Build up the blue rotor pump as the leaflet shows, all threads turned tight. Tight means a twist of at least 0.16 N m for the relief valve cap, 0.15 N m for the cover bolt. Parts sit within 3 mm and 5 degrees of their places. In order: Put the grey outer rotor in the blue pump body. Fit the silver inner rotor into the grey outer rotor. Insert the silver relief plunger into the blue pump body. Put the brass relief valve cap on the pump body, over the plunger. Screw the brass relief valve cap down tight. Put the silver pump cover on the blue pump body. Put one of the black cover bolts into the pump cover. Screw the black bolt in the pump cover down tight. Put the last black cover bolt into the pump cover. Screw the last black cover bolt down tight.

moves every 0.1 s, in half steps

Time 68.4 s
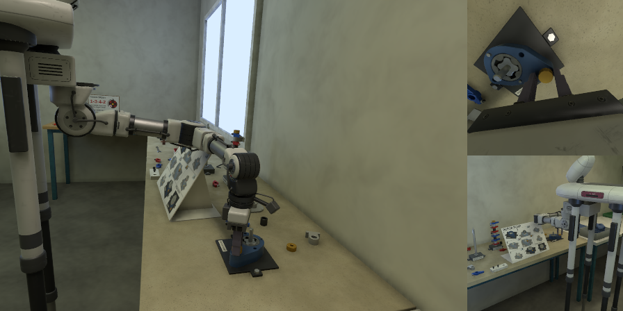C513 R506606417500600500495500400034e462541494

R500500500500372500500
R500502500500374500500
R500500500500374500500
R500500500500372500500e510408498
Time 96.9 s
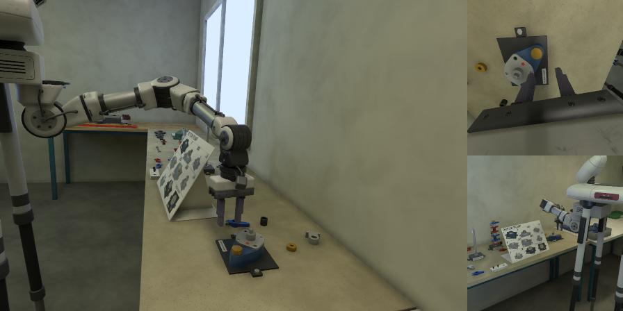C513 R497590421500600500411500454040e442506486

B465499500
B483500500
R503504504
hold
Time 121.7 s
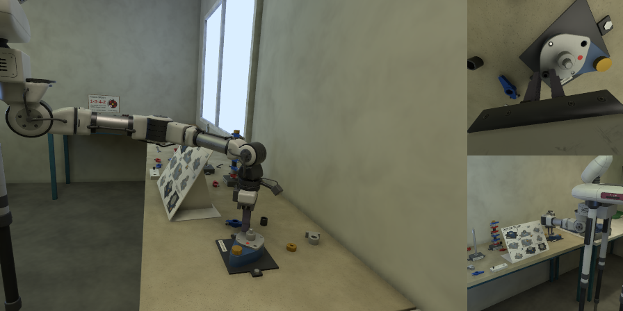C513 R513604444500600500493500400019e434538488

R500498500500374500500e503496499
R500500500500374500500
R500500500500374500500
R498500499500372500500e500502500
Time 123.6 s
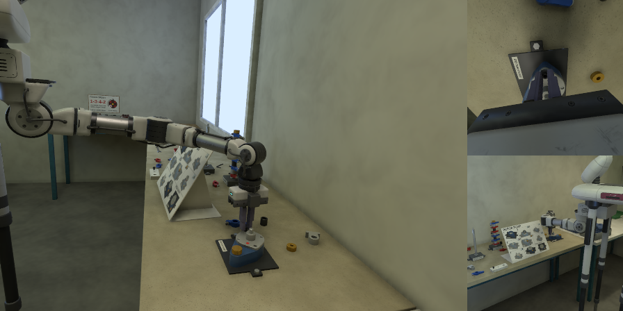C513 R513604444500600500591500542011e434539488

hold
hold
R500500500500530500500
R500500500500578500500
R500500500500614500500e500496500
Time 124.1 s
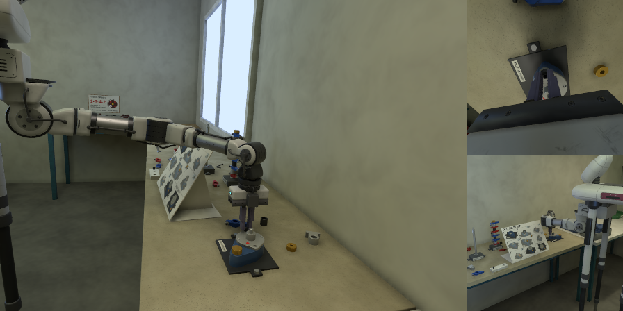C513 R513604444500600500598500520011e434539488

R500500500500624500500
R500500500500626500500e500492500
R498500499500626500500
R498500499500628500500
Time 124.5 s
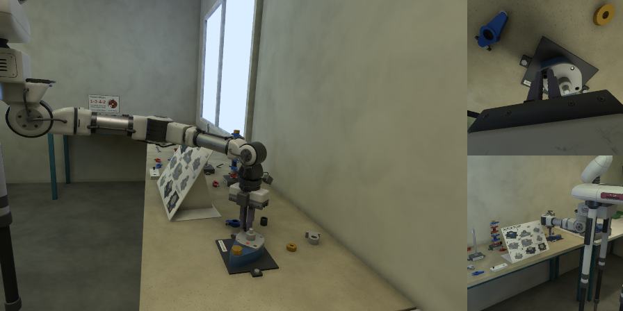C513 R513604444500600500579499439011e434538487

R498500499500628500500e500496500
R497500501500628500500
R497500501500626500500e499492502
R497500501502626501500
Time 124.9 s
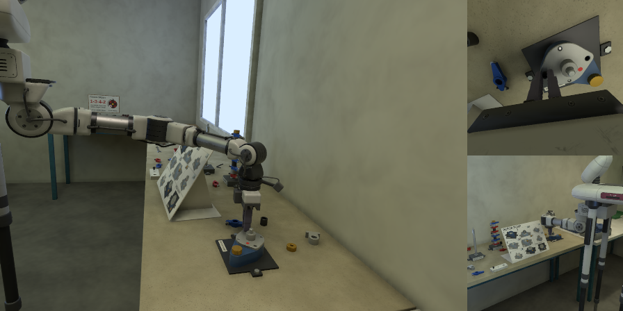C513 R513604444500600499514499401011e434538488

R497500501502628501500e501492498
R497500501502628501500
R496500503500628500500
R498500504500626500500e499498502
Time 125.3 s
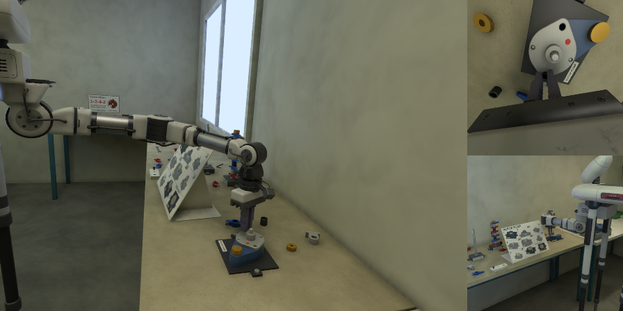C513 R513604443500600500426500433011e435538487

R498500504500626500500
R498500504503626499500e499490502
R498500504501628498500
R498500504500628500500
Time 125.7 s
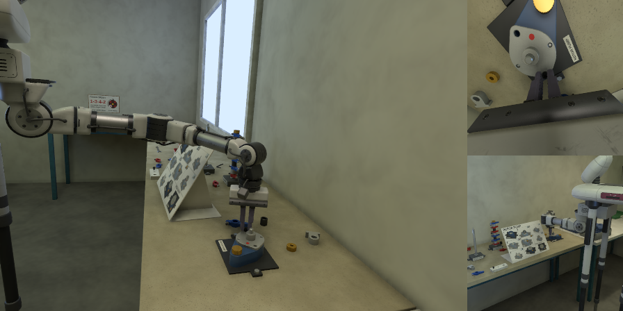C513 R513604443500600500401500514011e435537487

R500500504502626501500e497498501
R500500504502626501500
R500500504501626498500e502494501
R501500503500628500500
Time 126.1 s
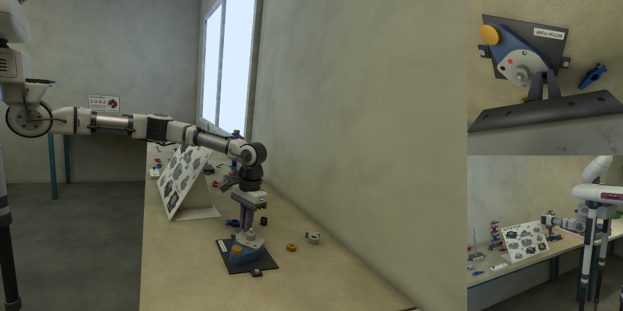C513 R513604444500600500447500585011e435537487

R501500503501626498500e503494499
R501500503500596500500
R501500503500550500500
hold
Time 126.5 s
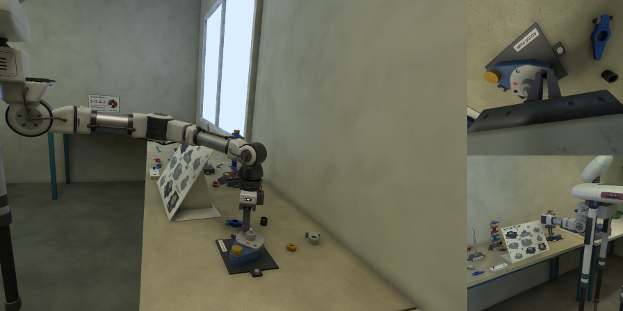C513 R512604444499600500509500600011e435536487

hold
R502500501501500498510
R502500501501500498508
hold
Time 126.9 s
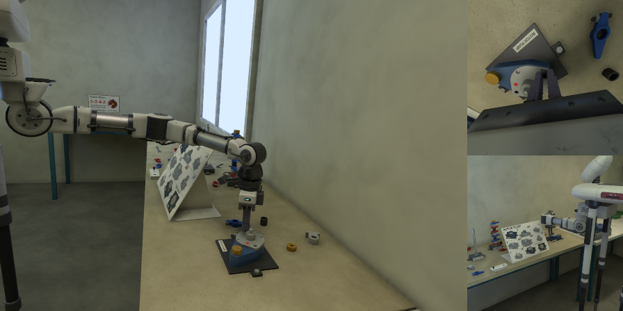C513 R513604444500600500511500599014e435536487

R502500501500498500500
R500500500
R498500499500468500500
R498500499500422500500e499500502
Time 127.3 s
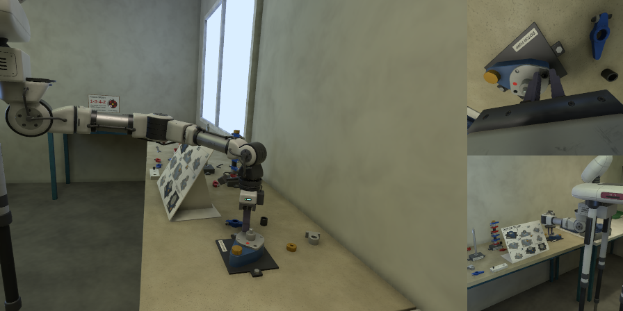C513 R513604444500600500504500600019e435536487

R500500500500388500500
R500500500500376500500e500498500
R500500500500374500500
R500500500500372500500e500502500
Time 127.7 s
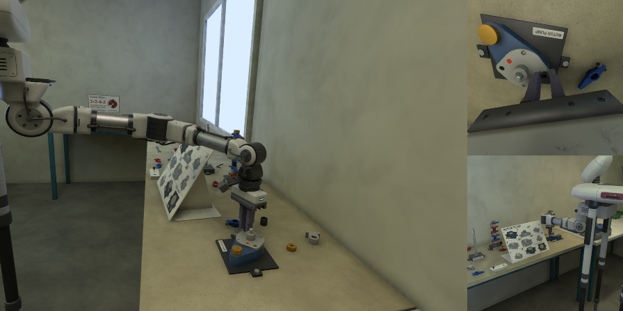C513 R513604444500600500430500572019e435536487

R500502500500372500500
R500500500500372500500e499496502
R500498500500374500500
R500498500500374500500
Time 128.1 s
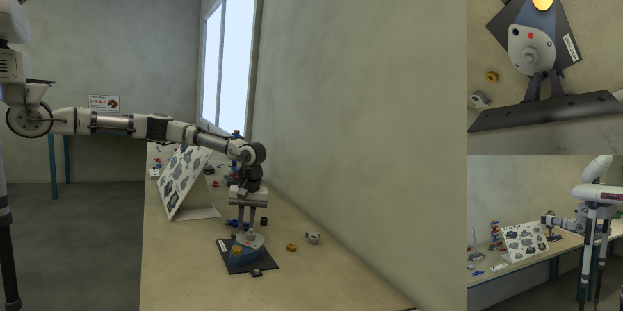C513 R513604444500600500400500492019e435537488

R500500500500374500500e501504498
R500502500499372502500
R500500500500372500500e500496500
R500502500500372500500
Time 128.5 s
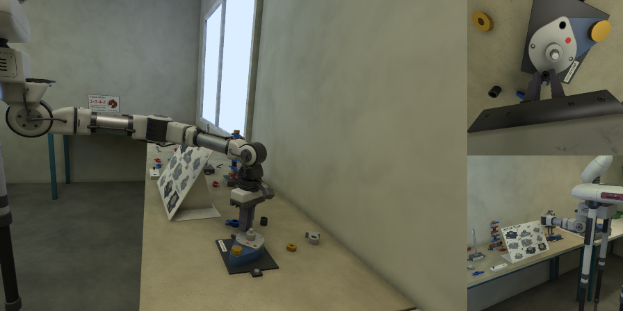C513 R513604444500600500442500419019e434538487

R500500500500374500500
R500500500500374500500e501504498
R500500500500374500500
R500498500500372500500e500500500
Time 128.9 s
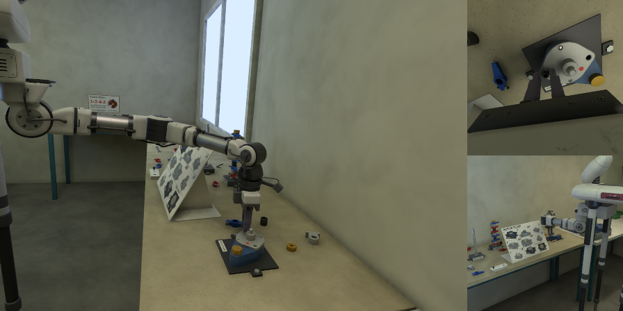C513 R513604444500600500524500403019e434538487

R499500502500372500500
R500500500500372500500e500500500
R500502500500374500500
R500500500500374500500e500498500
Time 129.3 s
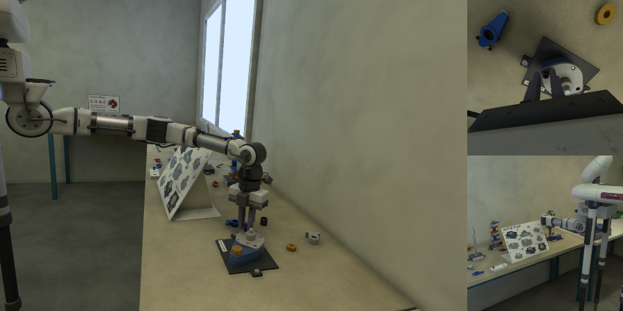C513 R513604444500600500590500457019e434539487

R500500500500374500500
R500500500500374500500
R500500500500402500500e501504498
R500500500500450500500
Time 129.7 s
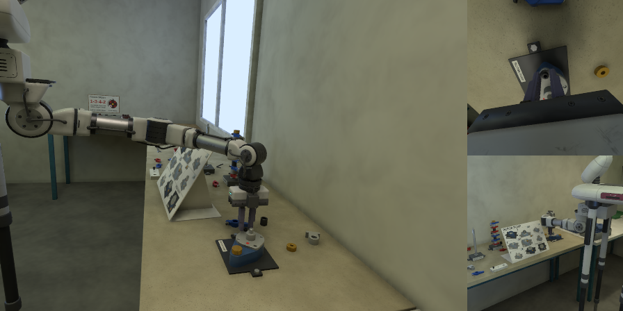C513 R513604444500600500593500536019e434540487

hold
hold
R500502500500500500500
hold
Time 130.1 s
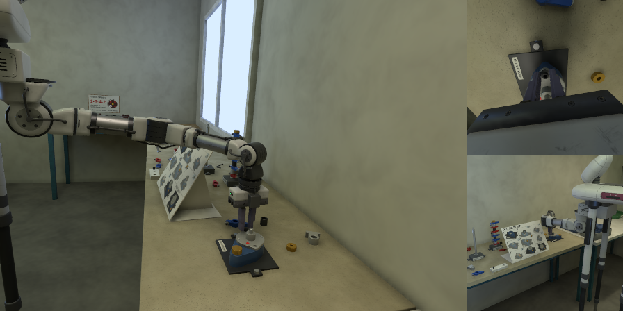C513 R513604444500600500591500541019e434539487

R500500500
R500500500500500500481
hold
R500500500
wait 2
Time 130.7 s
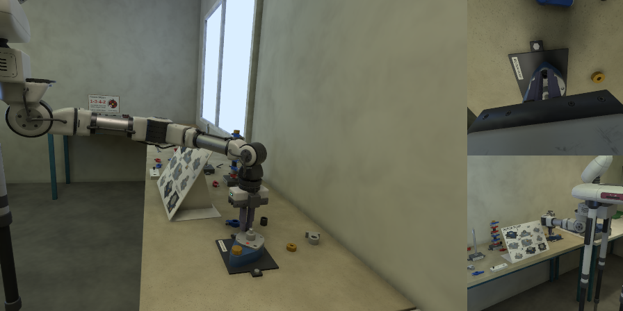C513 R513604444500600500591500541011e434539487

hold
R500500500500512500500
R500500500500554500500
R500500500500596500500e499494502
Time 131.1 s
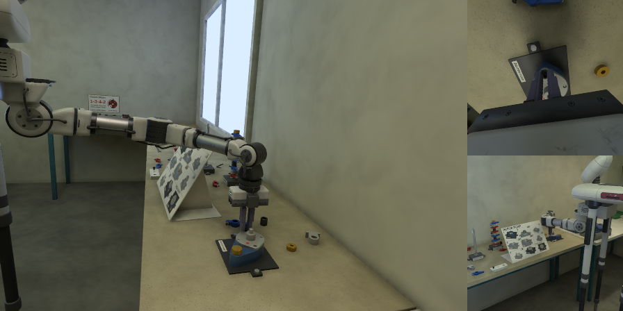C513 R513604444500600500598500520011e434540487

R500500500500620500500
R500500500500626500500e499492502
R500500500500628500500
R499500502500628500500e499496502
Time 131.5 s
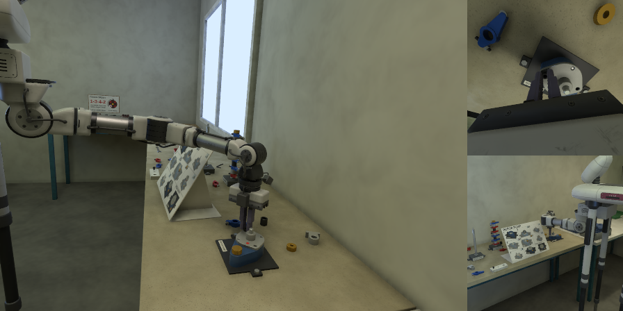C513 R513604444500600500579500438011e434538487

R497500501500626500500
R497500501500626500500e498494504
R497500501500626500500
R497500501502628501500e500494500
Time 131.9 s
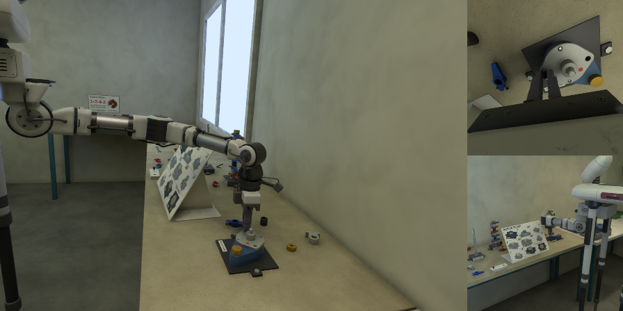C513 R513604444501600499504499400011e434538488

R497500501502628501500
R496500503502628501500e504494497
R498500504502626501500
R498500504502626501500e500494500
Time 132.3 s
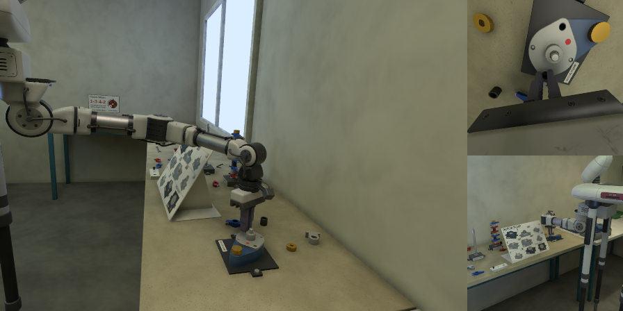C513 R513604444500600500426500433011e434537487

R498500504502626501500
R498500504502626501500e500494500
R498500504500626500500
R498500504500628500500e499494502
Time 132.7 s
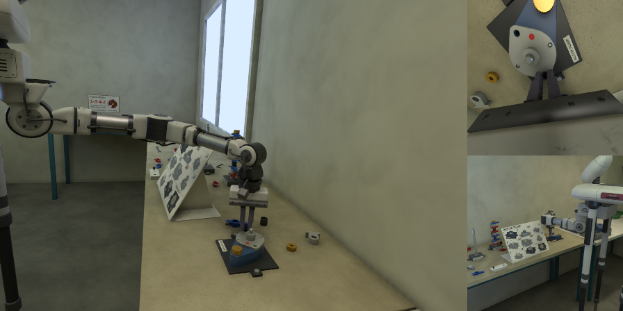C513 R513604443500600499401500514011e435537487

R500500504500628500500
R500500504503626499500
R500500504501626498500e503498499
R500500504501626498500
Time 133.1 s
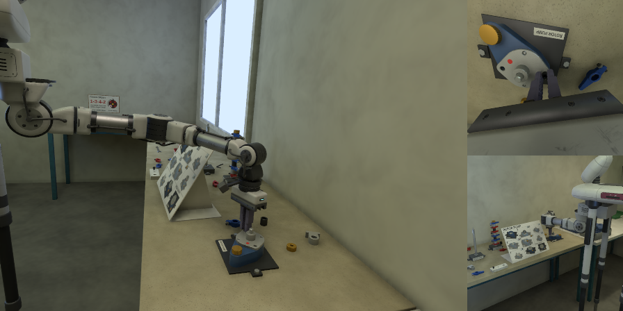C513 R513604444500600500447500585011e435537487

R500500504500626500500e499494502
R501500503500616500500
R501500503500574500500
R501500503501530498500
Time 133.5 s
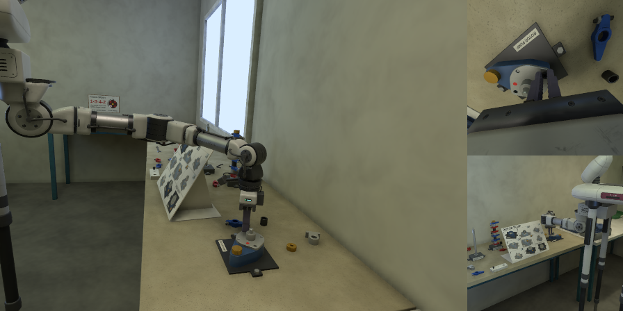C513 R513604444500600500509500600011e435537487

hold
hold
R501500503502500501510
R501500503502500501508
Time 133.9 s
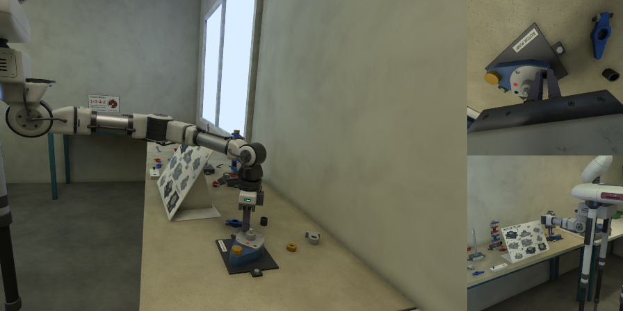C513 R513604444500600500510500599011e435537487

hold
R501500503500498500500
hold
hold
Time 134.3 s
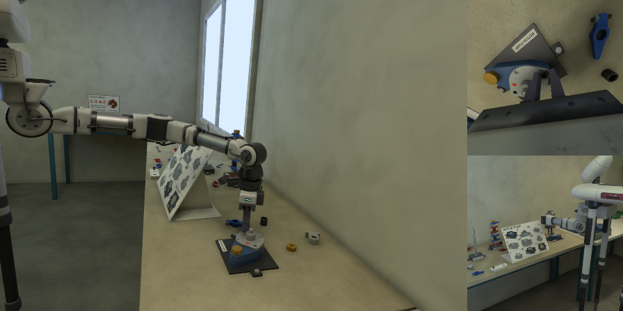C513 R513604444500600500510500600019e435537487

R501500498500488500500
R501500498500448500500e501498498
R500500500500404500500
R500500500500378500500e499496502
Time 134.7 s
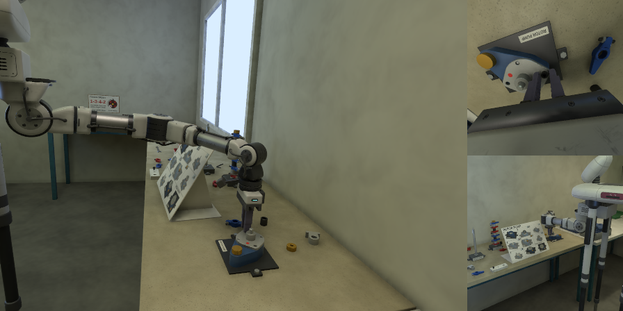C513 R513604444500600500467500594019e435537487

R500500500500372500500
R500498500500372500500
R498500499500374500500e499500502
R500500500500374500500
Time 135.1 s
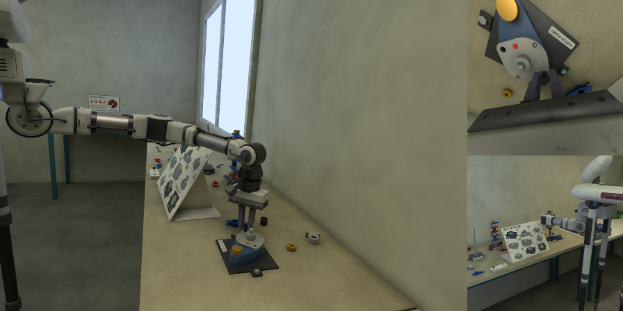C513 R513604444500600500406500535019e434537488

R500498500500374500500
R500500500500372500500e500504500
R500500500500372500500
R500500500499372502500e500494500
